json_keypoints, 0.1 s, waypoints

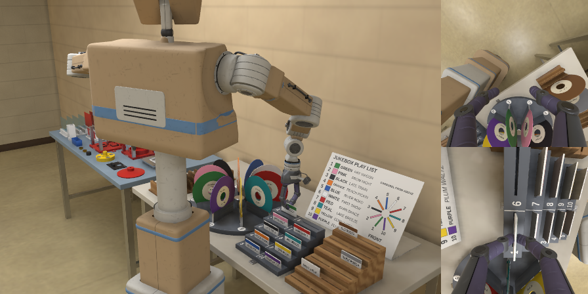R 401 -235 143, -5 1 -100, -94 34 5, 0, tips 0 -7 146, 0 8 146. L 267 417 310, -5 -3 -100, 82 58 -6, 52, tips 0 34 146, 0 -34 146. Base. Camera -1020 -877 880, 79 53 -31, 55 -83 -1
{"right": {"points": [406.5, -236.5, 263.0, 410.4, -238.5, 142.7, 391.6, -231.6, 143.6], "thumb": [0.0, -6.6, 145.8], "index": [0.0, 8.0, 146.1]}, "left": {"points": [272.3, 421.0, 429.8, 296.1, 437.8, 308.0, 237.1, 396.2, 312.1], "thumb": [0.0, 34.5, 145.7], "index": [0.0, -34.4, 146.3]}, "base": [0.0, 0.0, 0.000]}

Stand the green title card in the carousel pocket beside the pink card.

{"right": {"points": [407.3, -237.7, 259.2, 410.9, -238.9, 138.8, 392.1, -232.0, 139.8], "thumb": [0.0, 1.9, 141.6], "index": [0.0, -3.7, 140.5]}, "left": {"points": [272.4, 421.6, 429.5, 296.5, 438.4, 307.7, 237.4, 396.6, 311.8], "thumb": [0.0, 34.4, 145.3], "index": [0.0, -33.7, 146.3]}, "base": [0.0, -0.2, 0.001]}
